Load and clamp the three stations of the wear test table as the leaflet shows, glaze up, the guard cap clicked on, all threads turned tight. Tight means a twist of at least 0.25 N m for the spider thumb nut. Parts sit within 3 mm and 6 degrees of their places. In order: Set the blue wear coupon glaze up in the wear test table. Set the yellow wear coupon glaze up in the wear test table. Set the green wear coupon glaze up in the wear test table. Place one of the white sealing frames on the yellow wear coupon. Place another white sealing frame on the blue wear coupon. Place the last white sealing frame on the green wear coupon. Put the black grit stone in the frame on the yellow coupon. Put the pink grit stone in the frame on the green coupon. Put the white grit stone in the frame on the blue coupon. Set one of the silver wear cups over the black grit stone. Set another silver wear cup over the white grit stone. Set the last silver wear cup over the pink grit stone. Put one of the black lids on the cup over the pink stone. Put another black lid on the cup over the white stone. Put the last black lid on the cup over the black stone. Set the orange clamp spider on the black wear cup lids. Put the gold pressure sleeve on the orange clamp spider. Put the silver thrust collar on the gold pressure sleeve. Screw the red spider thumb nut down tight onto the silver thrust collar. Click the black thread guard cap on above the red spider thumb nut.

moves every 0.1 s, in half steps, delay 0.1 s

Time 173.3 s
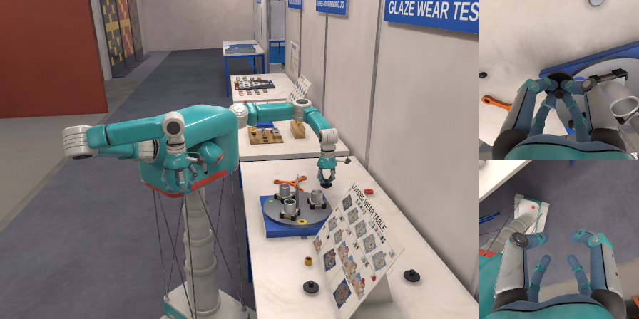C523 R445643536500600500406500467044t500471623i529500623m500529623r471500623e374600529 L585695644501600500550500413011t500513621i512500621m500488620r488500621e568631714

L377450481e501474484
L375464480
L384482482
L396498483498500500500
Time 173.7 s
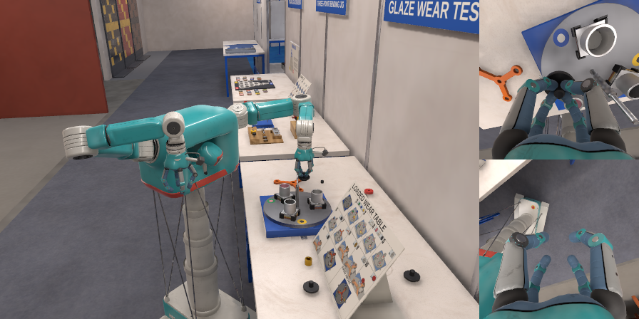C523 R445643536500600500406500467044t500471623i529500623m500529623r471500623e374600529 L559684640500600500550500413011t500513621i512500621m500488620r488500621e568626712

L421512486
L445518491
L472512496
L492502500
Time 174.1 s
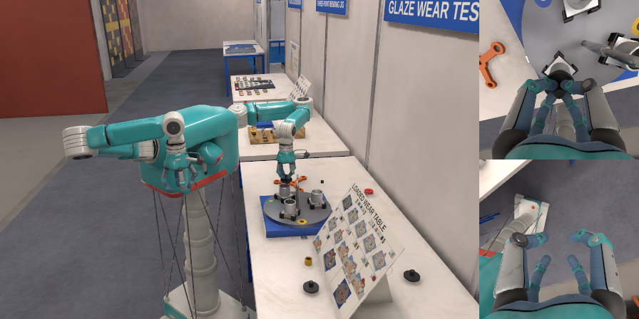C523 R445643535500600500406500467044t500471623i529500623m500529623r471500623e374600529 L541686637501600500550500413011t500513621i512500621m500488620r488500621e569628704

hold
hold
hold
hold
hold
